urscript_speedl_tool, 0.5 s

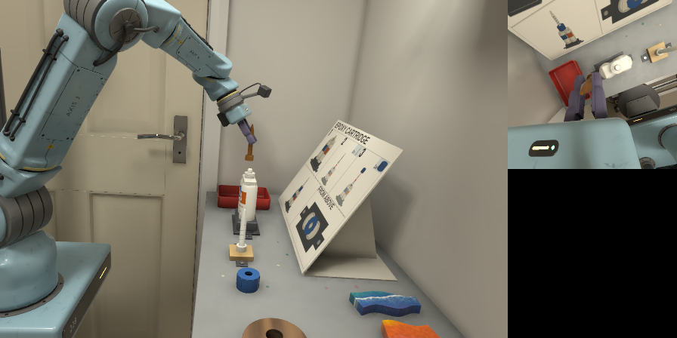R 8 157 866, 57 82 -9, -16 0 -99, 10. Camera 1222, 2 26 97, 100 -9 0

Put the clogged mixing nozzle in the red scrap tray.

speedl(in_tool([-0.117, -0.161, 0.100, 0.00, 0.00, -0.01]), a=5)
rq_move(255)
